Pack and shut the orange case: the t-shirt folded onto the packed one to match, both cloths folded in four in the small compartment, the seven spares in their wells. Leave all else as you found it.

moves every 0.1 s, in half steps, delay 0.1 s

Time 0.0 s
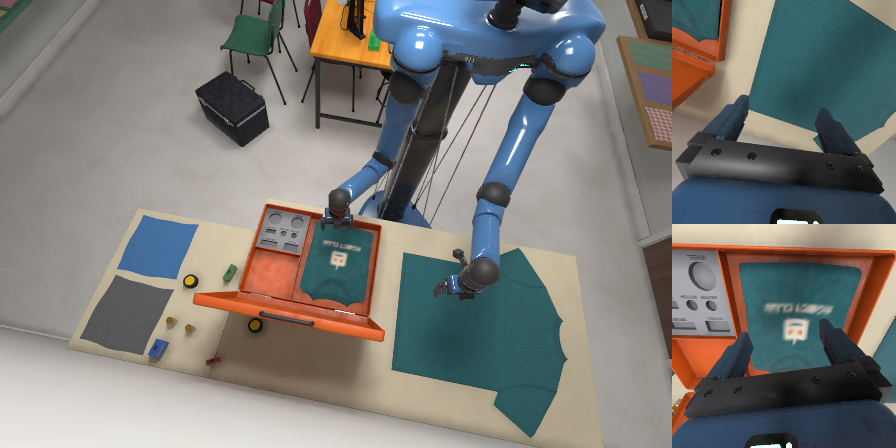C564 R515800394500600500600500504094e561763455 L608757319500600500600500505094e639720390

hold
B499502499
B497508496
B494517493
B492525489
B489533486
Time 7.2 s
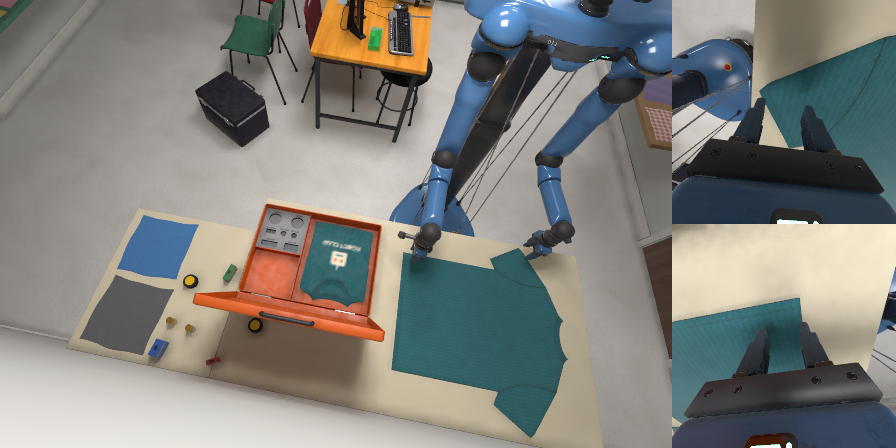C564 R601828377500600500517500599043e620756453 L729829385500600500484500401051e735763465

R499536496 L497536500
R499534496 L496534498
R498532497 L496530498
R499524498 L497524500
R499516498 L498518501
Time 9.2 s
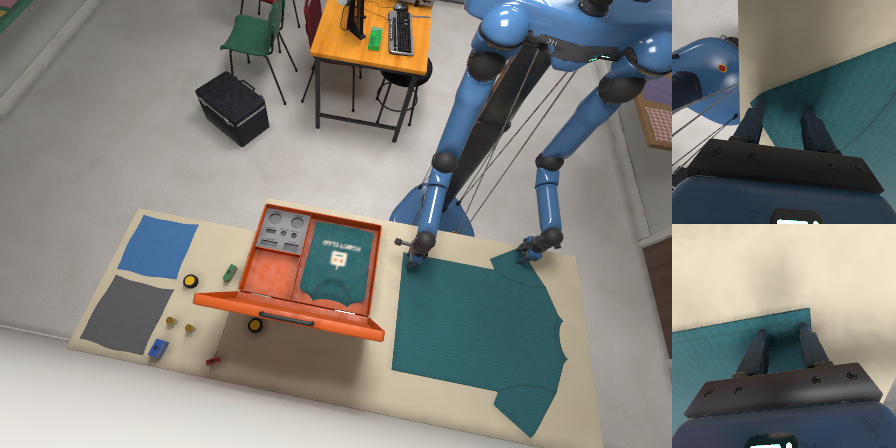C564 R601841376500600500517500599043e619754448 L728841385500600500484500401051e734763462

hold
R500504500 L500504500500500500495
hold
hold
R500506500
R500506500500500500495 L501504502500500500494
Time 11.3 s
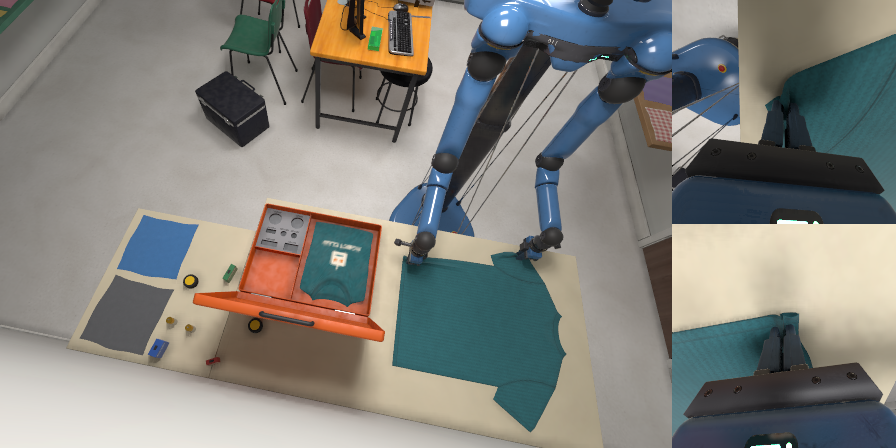C564 R601841375500600499517501599005e619754448 L728841385500600500483500401006e734763462

hold
hold
hold
R501508504503500500490
hold
hold
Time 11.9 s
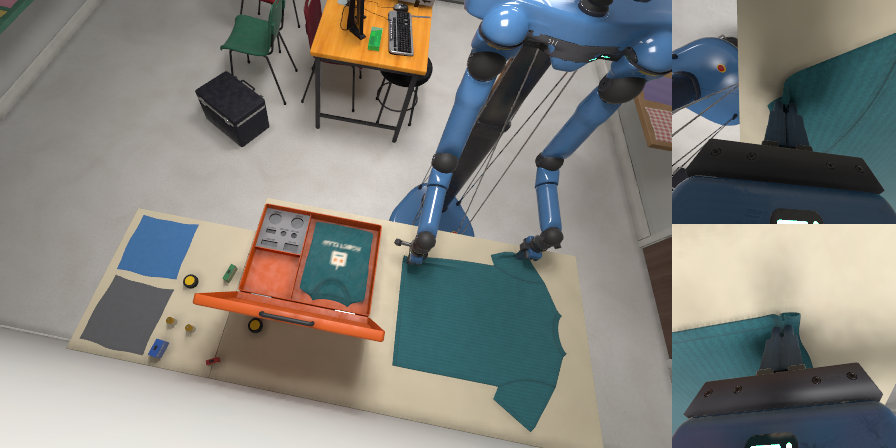C564 R601841375500600499517501599004e619754448 L728841385499600499483499401006e734763462

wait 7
R501506504
hold
R500508503
hold
L501504502502500499495
hold
L498506501
hold
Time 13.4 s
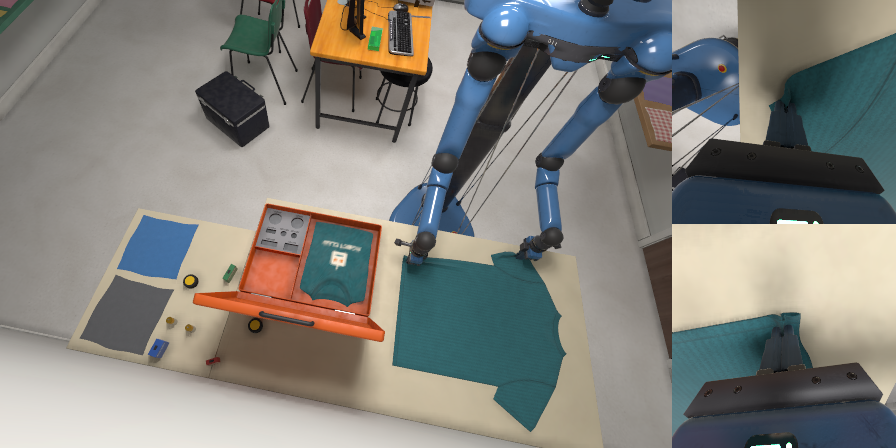C564 R601841375500600499517501599004e619754448 L728841385500600500483500401003e734763462

hold
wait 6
R500504507 L499504506
R501500512 L500500510
R501498514 L501496514
R502494516 L502492516
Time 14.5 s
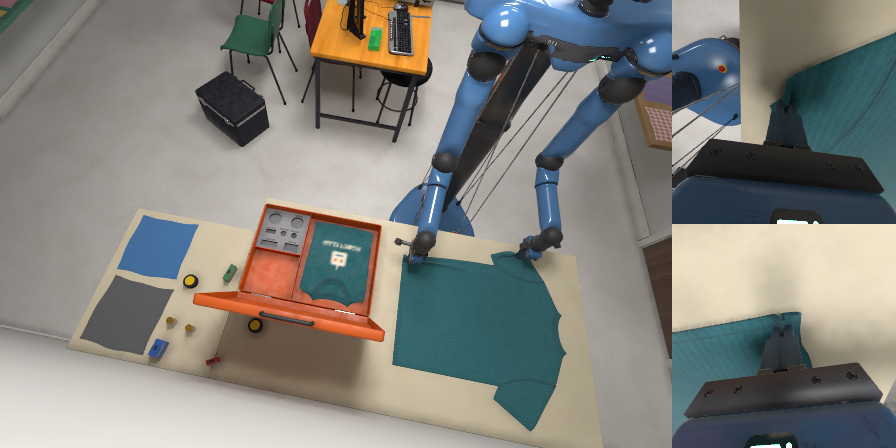C564 R601841376500600500517500599004e619755450 L728841386500600500484500401003e734763464

R503490518 L502490516
R501490519502500499500 L503490518
R501492522 L502492520
R502494523 L504494522
R504496526 L504496526
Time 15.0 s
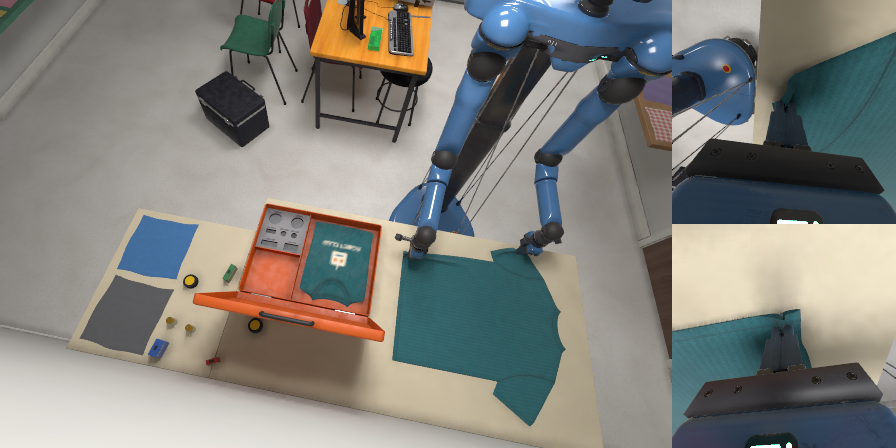C564 R601839382500600501517499599004e621758456 L729839391500600500484500401003e735763470

R506498528 L504496526
R505500531 L505498531
R506498535 L506498535
R507498537 L507498537
R507500540 L507498537
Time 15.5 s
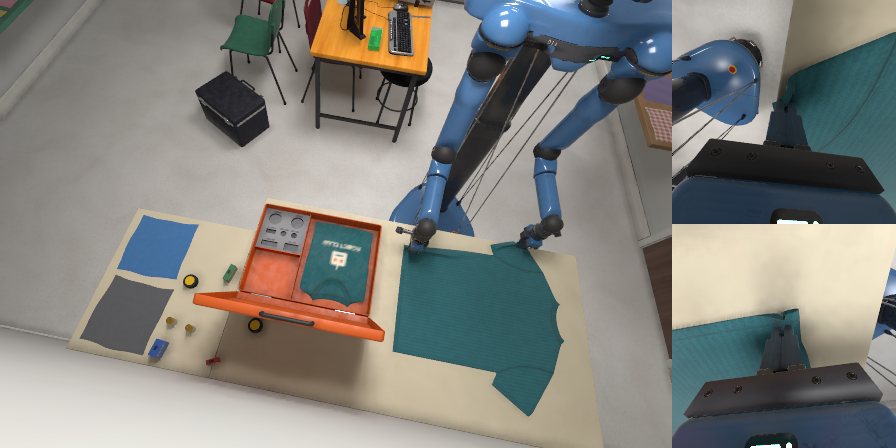C564 R603838390500600501517499599004e623761466 L730838399500600500483500401003e736763479

R507500540 L505498538
R508500541 L507498540
R508500541 L507498540
R507498540 L507498540
R505498538 L507500537
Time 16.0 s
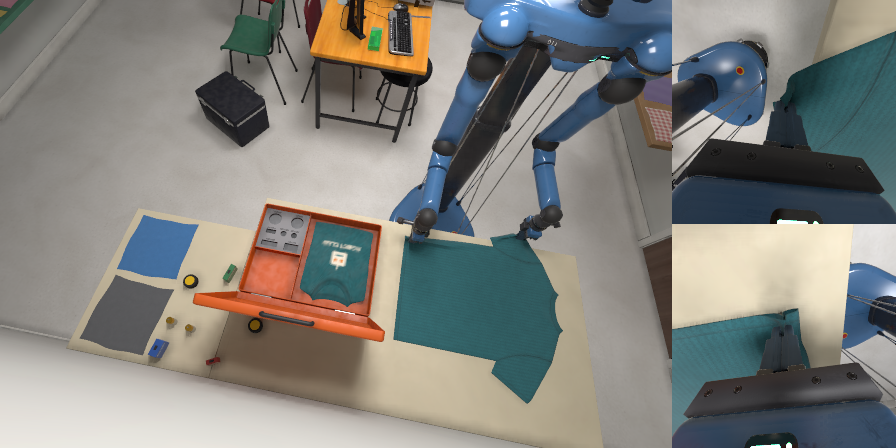C564 R605838401500600501517499599004e626763477 L732837410500600500484500401003e736761489

R505500538 L507500537
R506502535 L506498532
R505500531 L505500531
R506500528 L506500528
R504500526 L505500524
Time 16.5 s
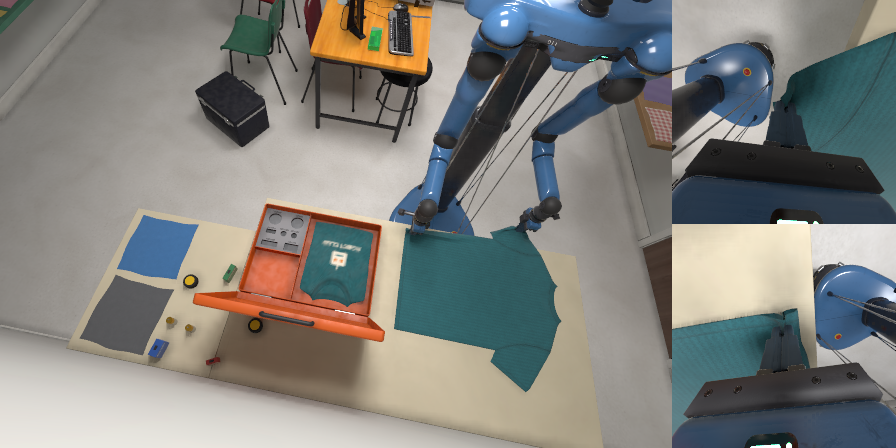C564 R606838411500600501517499599004e628763486 L734837419500600500484500401003e736759497

R505500524 L504500522
R504500522 L502500520
R503500518 L504500519
R502500516 L505500516
R503500510
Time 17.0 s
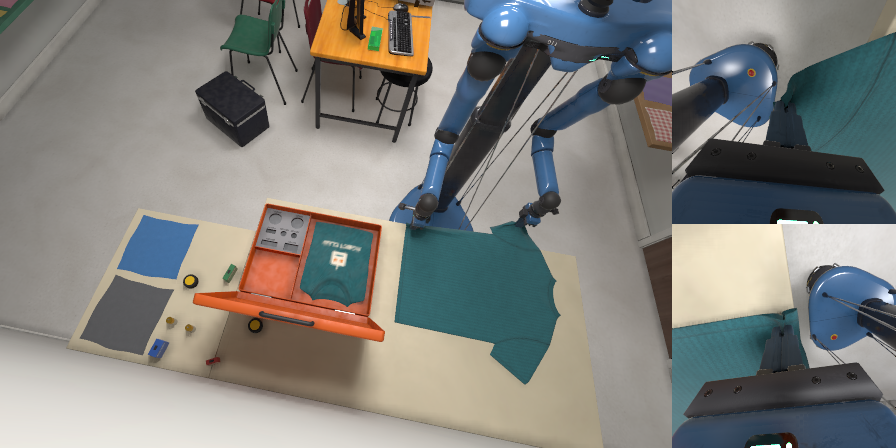C564 R607838417500600501517499599004e630763492 L735837425500600500483500401003e735757502

R501500504 L500498503
hold
hold
hold
hold
hold
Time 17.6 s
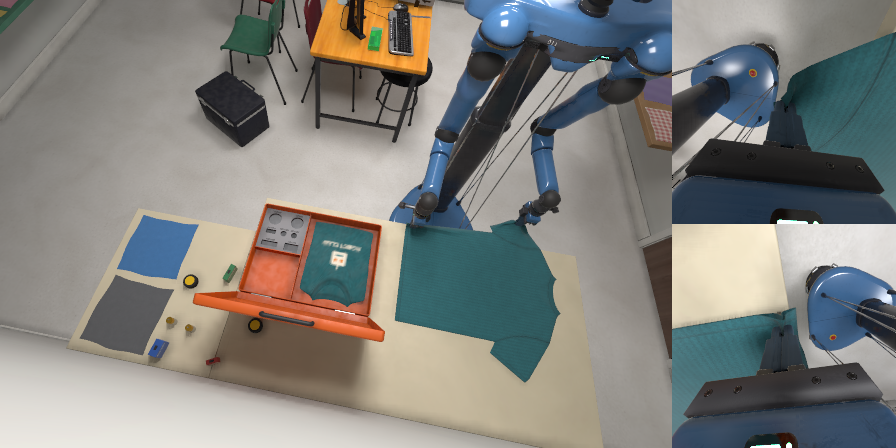C564 R607838418500600501517499599004e630763492 L735837426500600500484500401003e735757503

R500496500 L500492500
R500494500 L500486500
R500494500 L500484500
R500494500 L499482498
R500492497 L499480496
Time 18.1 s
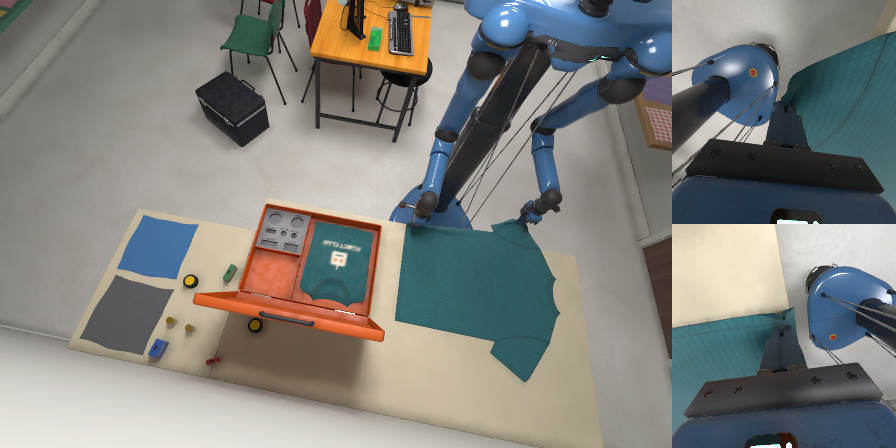C564 R607837418500600501517499599004e630763492 L735833425500600500484500401003e735757503

R500492497 L499480496
R500492497 L500478493
R498490497 L499478491
R499490496 L499476488
R499490496 L498474487
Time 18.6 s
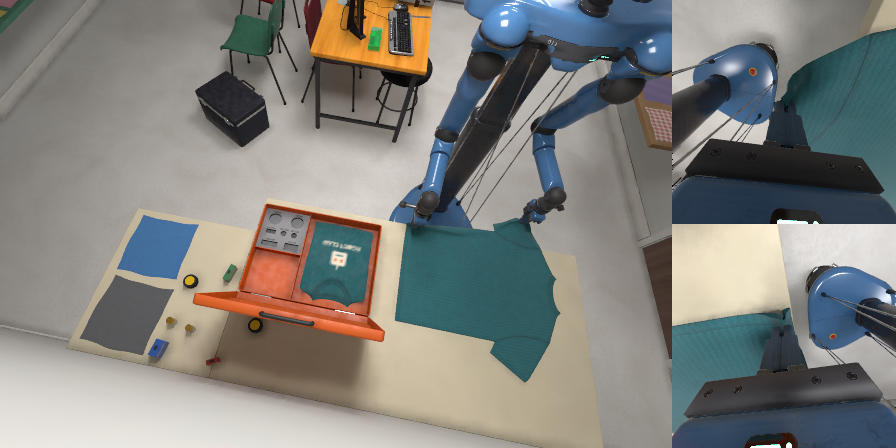C564 R607835417500600501517499599004e630763492 L734827423500600500484500401003e735757502

R500490493 L497474482
R499490491 L496474478
R497490490 L496472474
R498488487 L495470469
R497488485 L495470466
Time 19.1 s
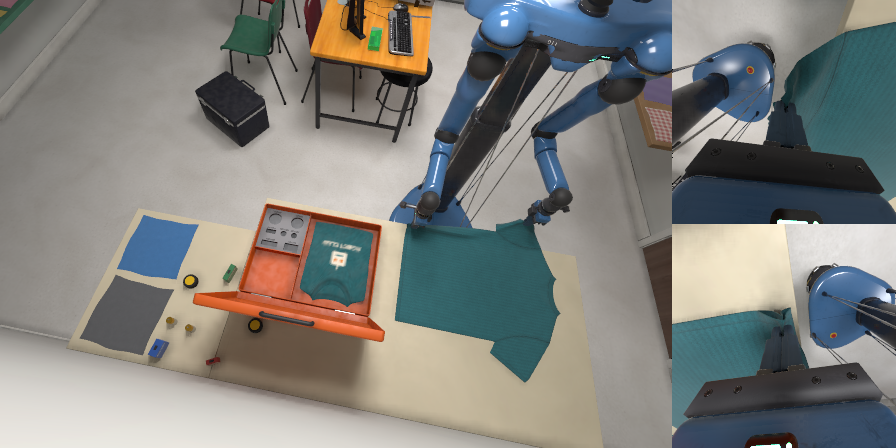C564 R607832415500600501517499599004e630763490 L733821417500600500483500401003e736758498

R497490482 L493472460
R497490482 L491472454
R496490481 L492474449
R495490476 L490476443
R497492475 L490478438
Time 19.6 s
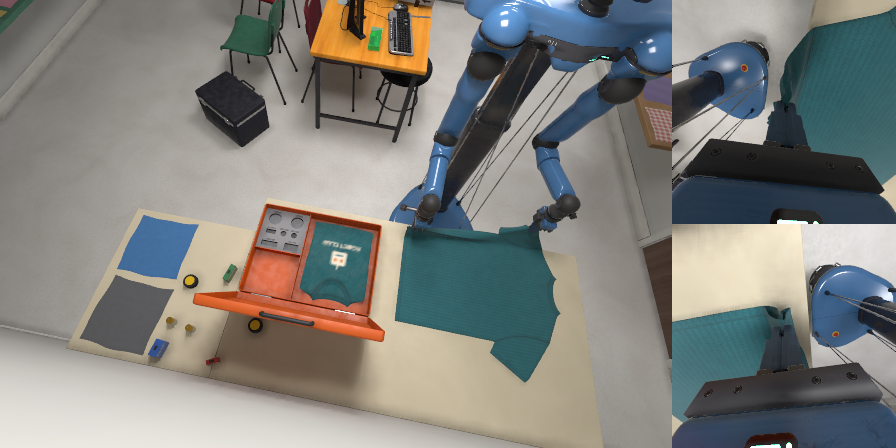C564 R606829409500600501517499599004e628763485 L731812403500600500483500401003e736762483

R496494474 L489482434
R494494472 L489486431
R495496469 L487490428
R495498469 L488496425
R495498469 L488500425
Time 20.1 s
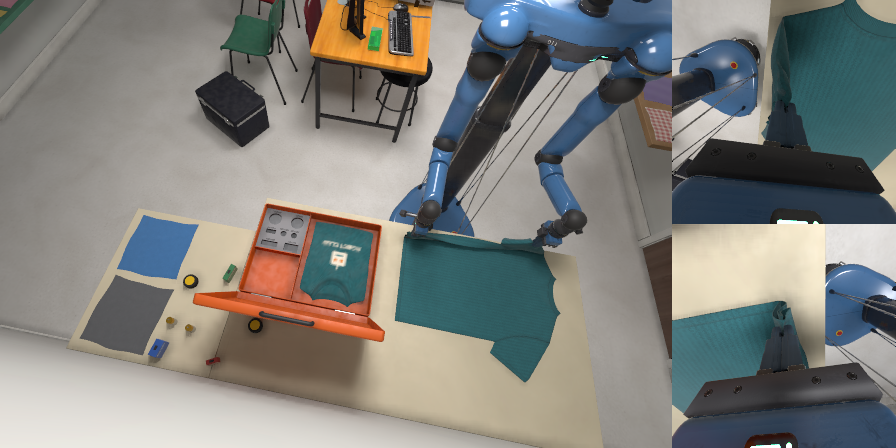C564 R605828401500600501517499599004e626763477 L728809384500600500483500401003e734763462

R496500471 L488504425
R494502472 L487508428
R494504472 L488512429
R496506474 L489516434
R497506475 L490520438
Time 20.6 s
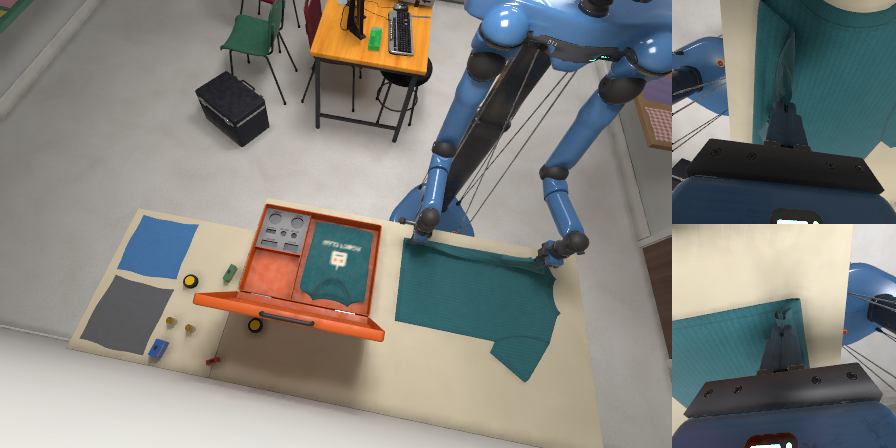C564 R603829393500600501517499599004e624761469 L725812364500600501483501401003e732759443

R496508478 L490524443
R496508478 L491526447
R496510481 L493526453
R497510482 L493526460
R498510487 L494528465
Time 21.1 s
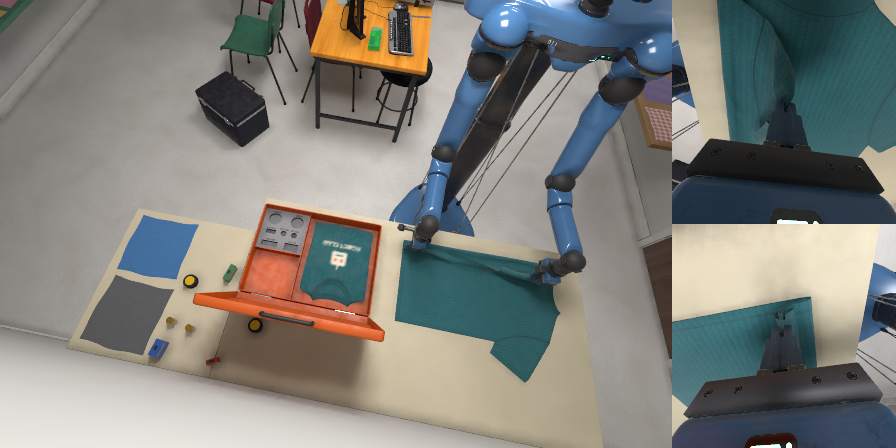C564 R602832387500600501517499599004e622760463 L723820350500600501483501401003e731754429

R499508488 L495528469
R497508490 L496528474
R499510491 L496526478
R498510494 L497526482
R498508494 L497524485
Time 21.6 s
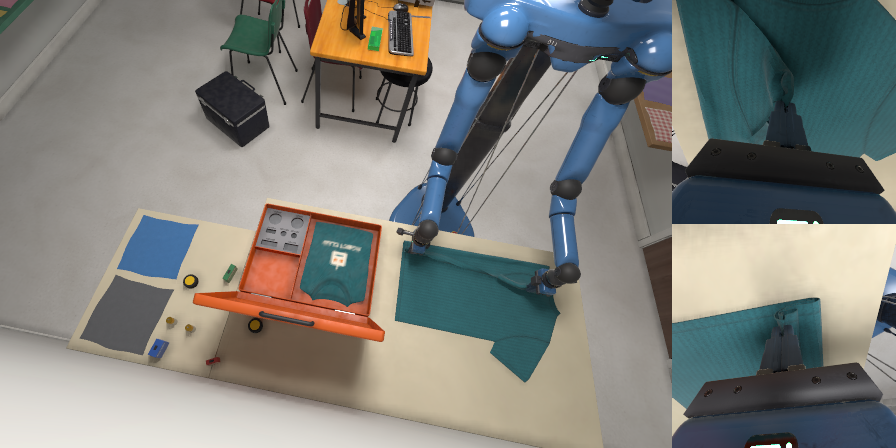C564 R602834384500600501517499599004e622759460 L721827343500600500484500401003e730749421

R498506494 L499522488
R500508497 L500522490
R500508497 L500522493
R499506498 L498518494
R499506498 L498518497
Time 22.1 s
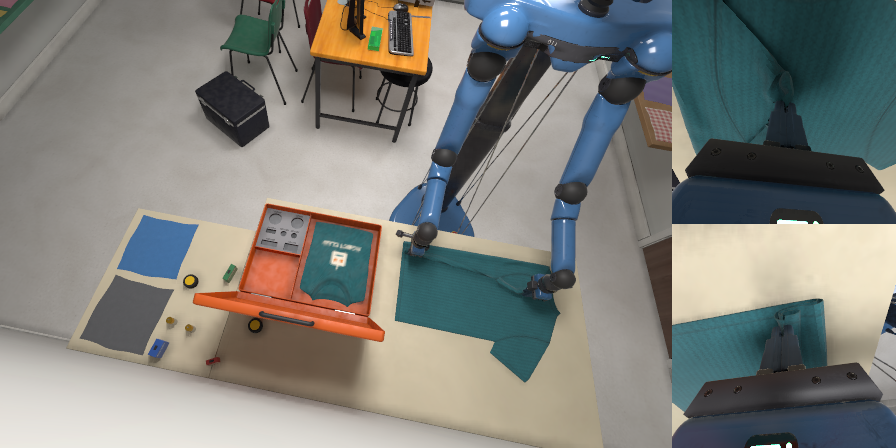C564 R602837383500600501517499599004e621758458 L721834340500600500484500401003e729744413

R499506498 L499518498
R500506500 L500516497
L500514497
R500502500
hold
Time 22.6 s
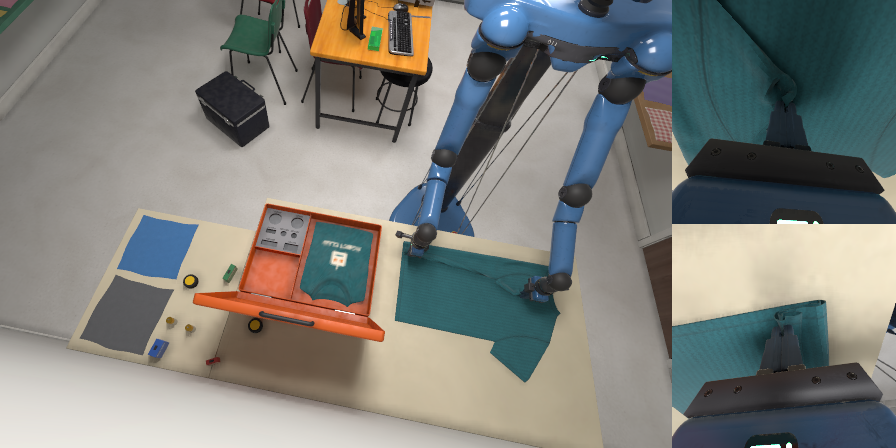C564 R602838383500600501517499599004e621758457 L721838339500600500484500401003e728740408

L500500503
hold
hold
hold
R500500500500500500514 L502500499500500500515
R500500500500500500507 L500500497500500500508
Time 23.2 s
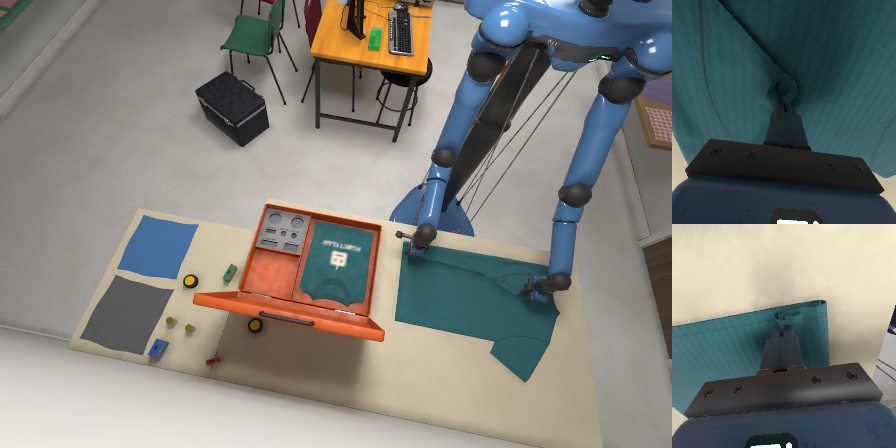C564 R602838383500600501517499599004e621758457 L721838340500600500484500401003e728740409

R499498498 L500498497
R500498497500500500513 L499498498500500500514
R499498496 L499498496
R499496496500500500512 L499496496500500500512
R499496496 L499494496
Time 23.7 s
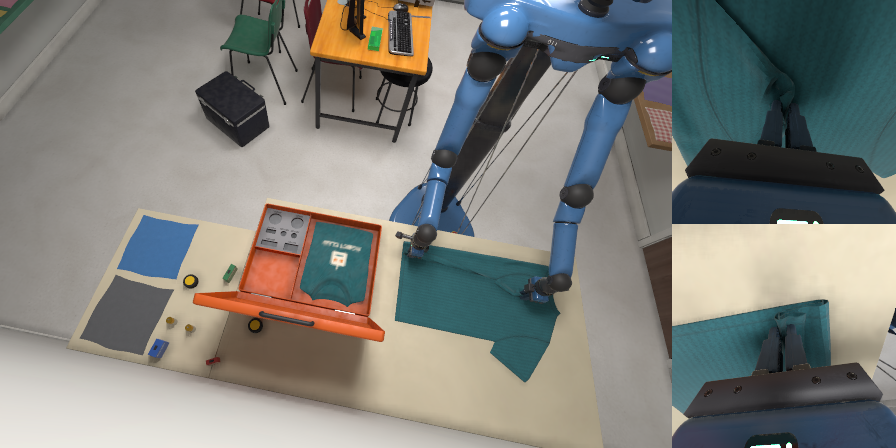C564 R602838382500600501517499599020e621758456 L721838338500600500484500401011e728739407

R499494496500500500512 L500494497500500500520
R498488494 L499488496
R499482491500500500508 L499482496500500500508
R499476491 L499476496
R499470488 L499472496
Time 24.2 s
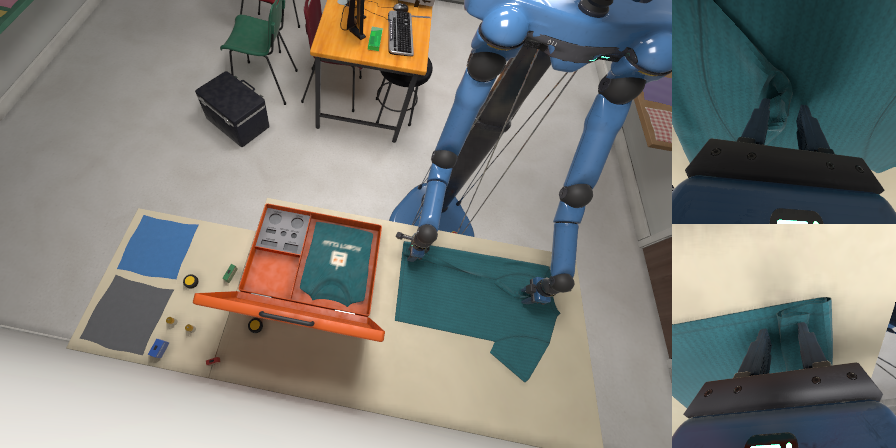C564 R601834380500600501517499599040e620757455 L721834337500600500484500401039e728740408

R498468487 L499470498
R497468482 L499468498500500500504
R495466479 L499466498
R494462475 L499462498
R494460472 L499460498
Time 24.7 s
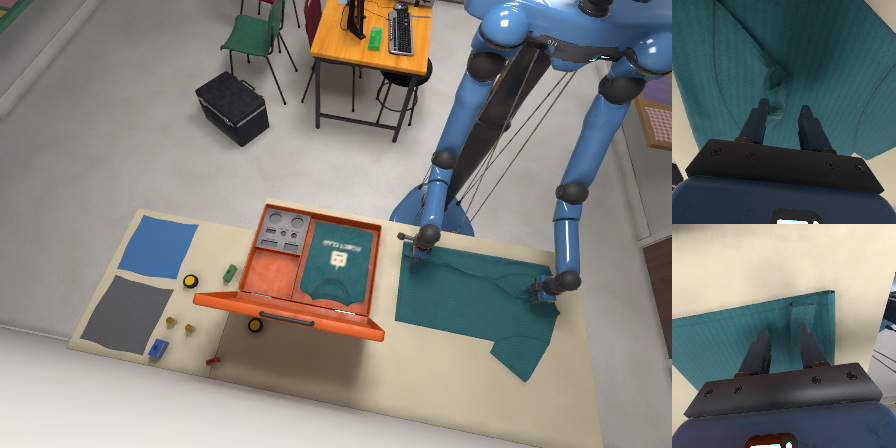C564 R600825375500600501517499599040e619755451 L720825336500600500484500401043e729744413

R493458470500500500503 L499458498500500500505
R491454467 L499454498
R491452464 L497452500
R491448460 L498450501
R491450460 L498452501
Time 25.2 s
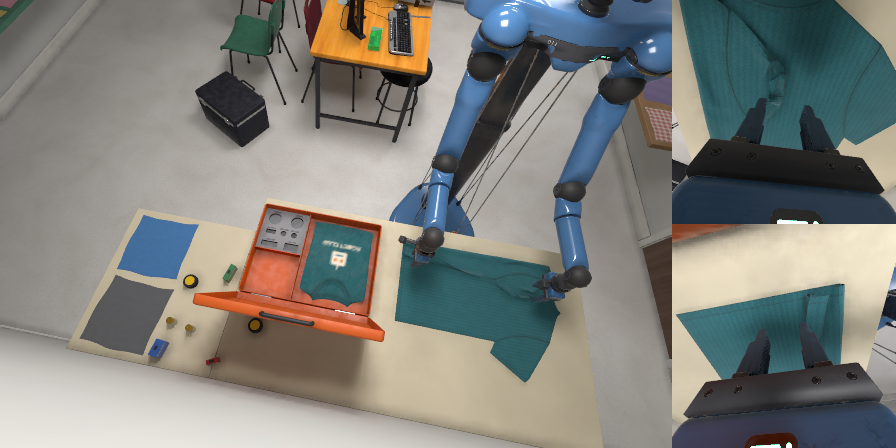C564 R598812365500600501517499599043e617751442 L720812336500600500484500401048e729746416

R495470476 L500470500
R498490494 L500490500
hold
hold
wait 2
B501500500
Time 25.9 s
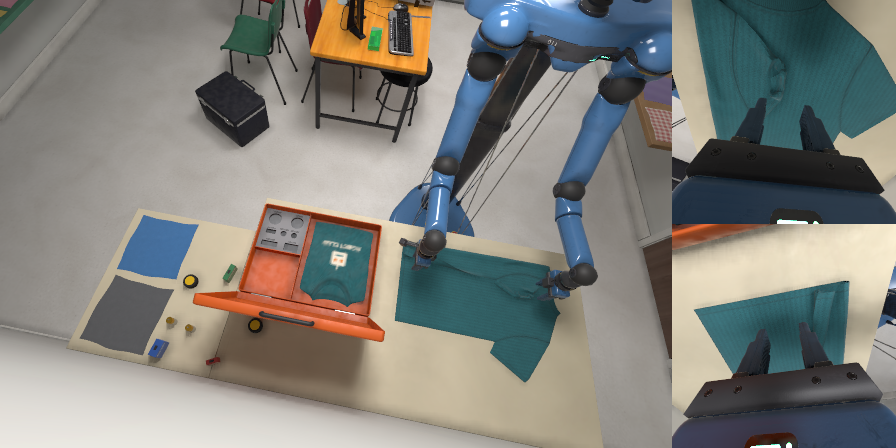C564 R597808362500600501517499599043e617749439 L720808336500600500484500401048e729746416

B504499500
B507499500
B511499500
B514499500
B518498500
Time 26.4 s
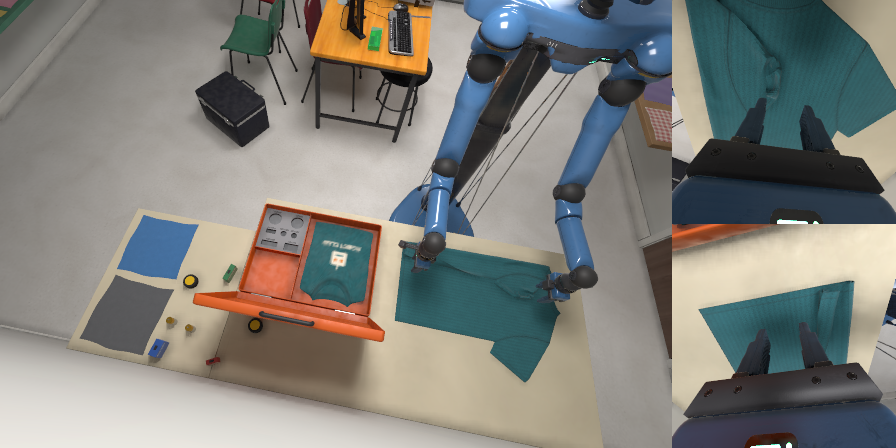C564 R596808358500600501517499599043e615749434 L718808332500600500484500401048e728746411

B521498500
B524497500
B526497500
B528497501
B529497501
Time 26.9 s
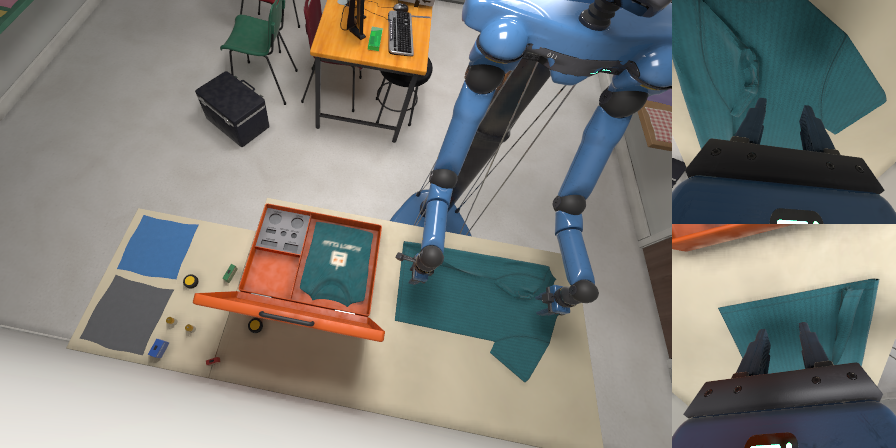C564 R592808344500600501517499599043e612749421 L715808319500600500484500401048e724746398

B531497500
B532497500
B532497501
B532497501
B532497500
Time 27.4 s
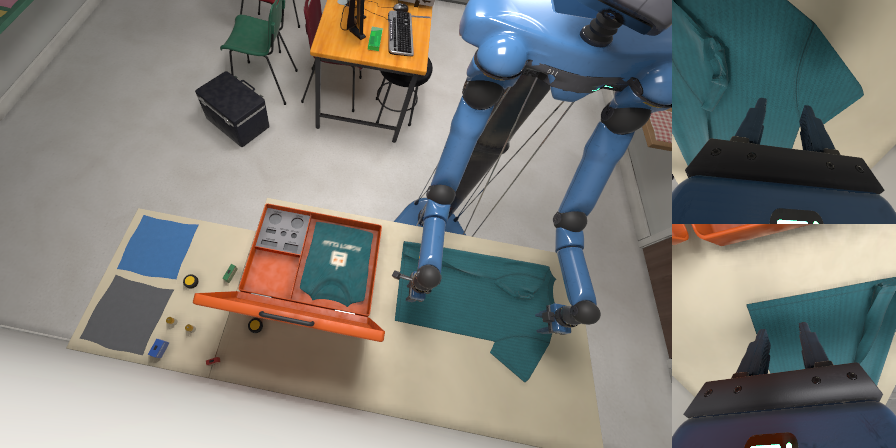C564 R588808327500600501516499599043e607749404 L711808302500600500484500401048e720746381

B531497500
B530497500
B528497500
B526497500
B523497501
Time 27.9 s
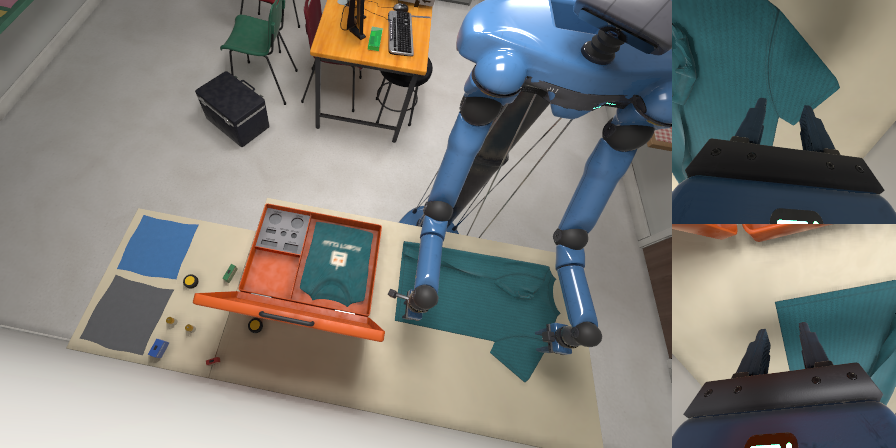C564 R584808311500600501516499599043e603749389 L706808286500600500484500401048e715746366

B520498501
B517498500
B514499500
B511499500
B507499500
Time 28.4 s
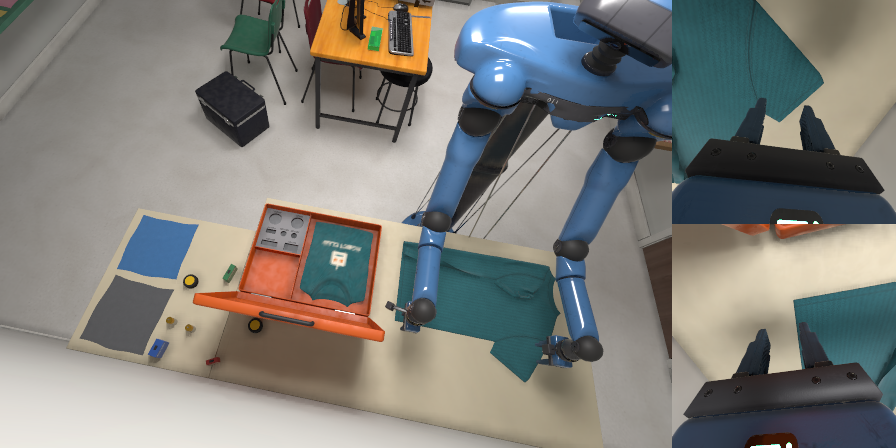C564 R581808302500600501516499599043e601749380 L704808277500600500484500401048e713746357

B504499500
hold
hold
hold
hold
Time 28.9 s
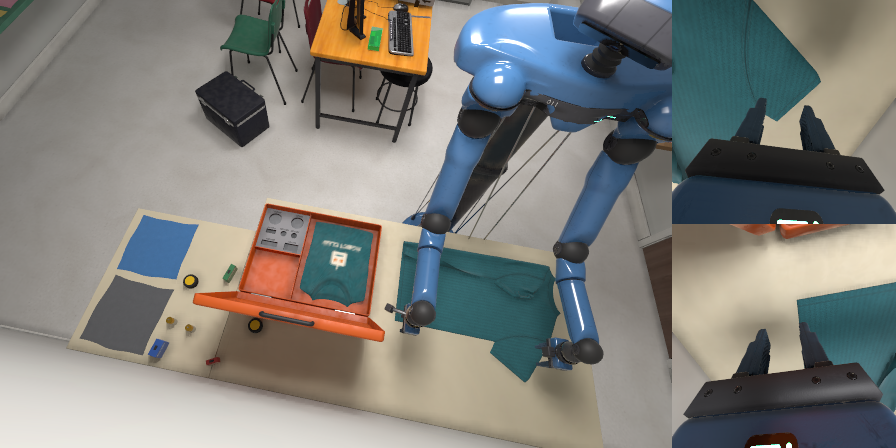C564 R581808302500600501516499599043e600749379 L704808277500600500484500401048e713746356

hold
R504514502 L503512500
R509528509500500500497 L505526504
R512544513 L508540504
R516554515 L511550505500500500497
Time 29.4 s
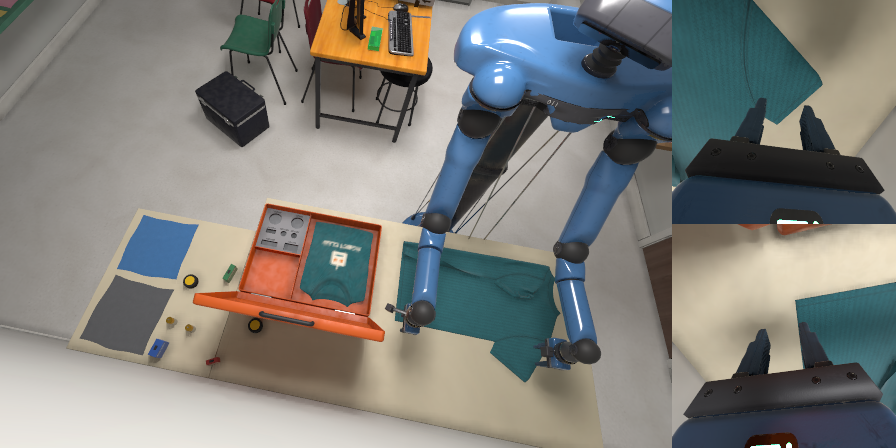C564 R583814303500600501516499599043e601750380 L705814277500600500484500401048e713746356

R519558516 L512554506
R517556517497500500500 L511554505
R512546513497500500497 L508544504
R509534509 L505530504
R506518505 L504516502
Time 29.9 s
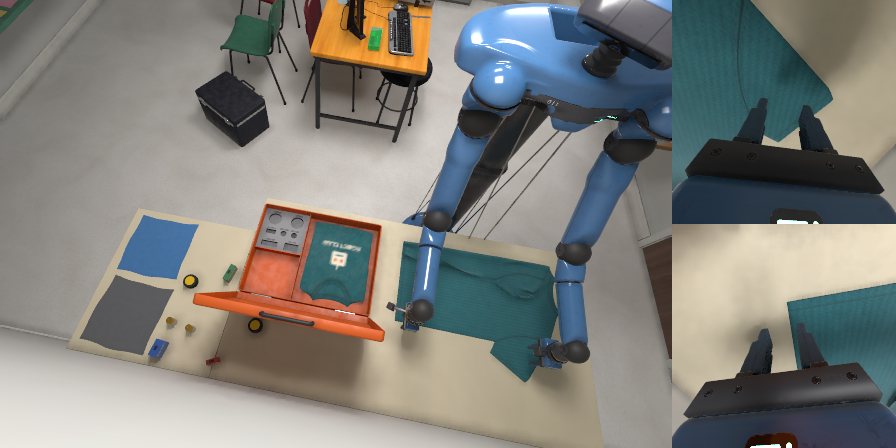C564 R587828307500600500516500599037e603752383 L707826278500600500484500401045e714745354

R502504503
L500498500500502500500
hold
hold
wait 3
R500498500e501512502 Le499514506
